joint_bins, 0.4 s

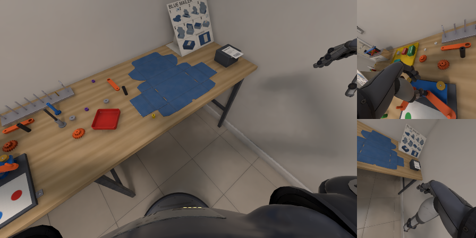R joints 45 122 -39 119 110 -52 8, 379 -478 1129, 0 0 -100, 100 0 0, 96, tips 15 -12 123, 21 106 124, 4 106 125, -13 107 122, -28 104 102. L joints 11 112 -49 105 -124 46 -79, 355 658 918, 0 0 -100, -36 -93 0, 26, tips 16 -26 124, 24 -67 125, 7 -67 126, -10 -40 66, -21 -39 60. Torso joints 695. Base. Camera 121 -9 1395, 55 -8 -83, -14 -99 0

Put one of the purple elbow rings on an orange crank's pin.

128 128 128 128 128 128 128 255 128 128 128 128 128 128 128 128 128 128 128 128 128 128 128 127 128 136 130 131 131 120 85 127 130 128 128 126 128 128 126 128 128 128 128 128 128 128 128 128 128 128
